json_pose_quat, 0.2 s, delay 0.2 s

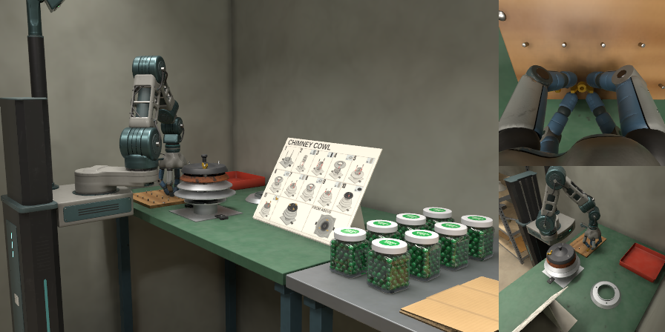R 403 66 31, 0 0 -100, 73 68 0, 26, tips 0 -23 158, 22 0 157, 0 23 158, -22 0 158. Base. Camera -610 -1707 437, 61 78 -15, 78 -62 -1
{"arm": {"position": [0.403, 0.066, 0.031], "rotation": [0.000, -0.398, -0.917, 0.000], "gripper": 0.026, "thumb": [0.000, -0.023, 0.158], "index": [0.022, 0.000, 0.157], "middle": [0.000, 0.023, 0.158], "ring": [-0.022, 0.000, 0.158]}, "base": [0.000, 0.000, 0.000]}

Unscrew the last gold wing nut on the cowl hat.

{"arm": {"position": [0.399, 0.047, 0.098], "rotation": [0.000, -0.414, -0.910, -0.001], "gripper": 0.052, "thumb": [0.000, -0.036, 0.158], "index": [0.035, 0.000, 0.158], "middle": [0.000, 0.036, 0.158], "ring": [-0.036, 0.000, 0.158]}}
